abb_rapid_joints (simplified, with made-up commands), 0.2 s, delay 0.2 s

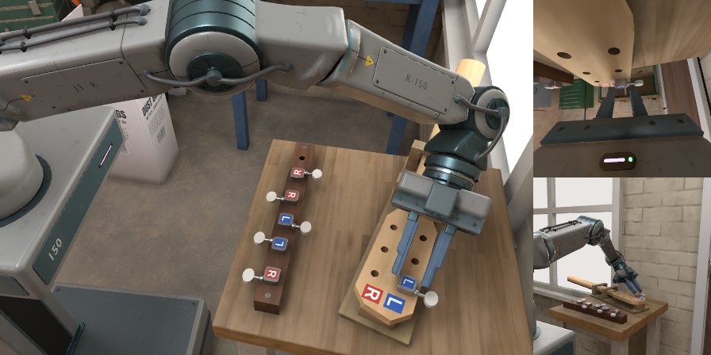R joints -3 70 15 51 -57 98 -46, 678 -67 85, -30 -76 -58, 93 -36 -1, 28. Torso joints 572. Camera 541 -380 588, -11 67 -73, 99 13 -3
MoveAbsJ [-2.5,70.5,14.7,50.5,-57.0,98.0,-45.6], v10, fine, tool0;
g_MoveTo 27.7;
Set_torso [572.4];

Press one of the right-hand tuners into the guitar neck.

MoveAbsJ [0.8,62.3,16.7,59.1,-51.0,94.8,-35.7], v200, fine, tool0;
g_MoveTo 33.7;
